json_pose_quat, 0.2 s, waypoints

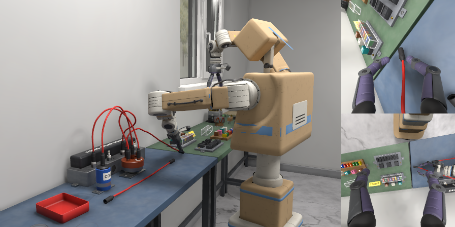R 375 -165 341, 0 0 -100, 0 100 0, 126, tips 0 -74 146, 0 74 147. L 484 10 53, 25 -67 -70, -69 39 -62, 38, tips 0 27 146, 0 -27 146. Base. Camera -464 1259 465, 62 -77 -15, -78 -63 0
{"right": {"position": [0.375, -0.165, 0.341], "rotation": [0.001, 0.000, -1.000, 0.000], "gripper": 0.126, "thumb": [0.000, -0.074, 0.146], "index": [0.000, 0.074, 0.147]}, "left": {"position": [0.484, 0.010, 0.053], "rotation": [0.036, 0.395, -0.832, 0.387], "gripper": 0.038, "thumb": [0.000, 0.027, 0.146], "index": [0.000, -0.027, 0.146]}, "base": [0.000, 0.000, 0.000]}

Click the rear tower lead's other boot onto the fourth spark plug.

{"right": {"rotation": [0.000, 0.000, -1.000, 0.000]}, "left": {"position": [0.487, 0.002, 0.034], "rotation": [0.057, 0.398, -0.810, 0.427], "gripper": 0.027, "thumb": [0.000, 0.021, 0.146], "index": [0.000, -0.022, 0.146]}, "base": [0.000, -0.001, 0.000]}
